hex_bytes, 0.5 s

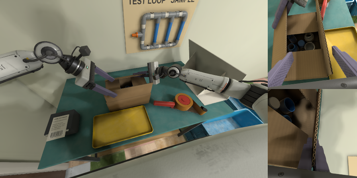R 9 414 474, -77 47 43, -15 -79 60, 4. L -109 345 304, 59 79 15, 25 0 -97, 100. Base. Head -14 50. Camera 1336, 0 77 64, 100 0 0

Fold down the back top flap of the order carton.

7FF7FF8007EF8137E6FFF78C571882800800800378800800800800800
